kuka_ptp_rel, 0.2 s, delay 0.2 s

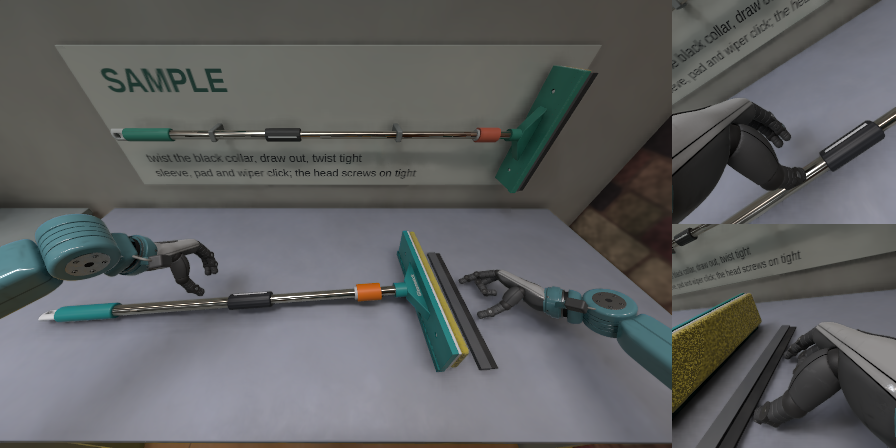R joints 12 60 -17 81 127 -47 -19, 474 -348 20, -4 80 -59, 100 5 1, 54, tips 15 0 124, 15 94 126, 6 43 74. L joints 46 73 -43 125 60 -66 55, 459 290 113, -10 -23 -97, -99 -3 11, 43, tips 15 -18 124, 21 -76 126, 4 -76 126. Torso joints 270. Base. Head 0 41. Camera 167 0 532, 75 0 -66, 0 -100 0

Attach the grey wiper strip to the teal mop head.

R: PTP_REL {A1 0.18, A2 -0.27, A3 -0.14, A4 -0.29, A5 -0.14, A6 -0.06, A7 -0.14}
R: GRIP(54.5)
L: PTP_REL {A1 0.03, A2 -0.06, A3 -0.01, A4 -0.06, A5 0.00, A6 -0.03, A7 -0.04}
L: GRIP(43.9)
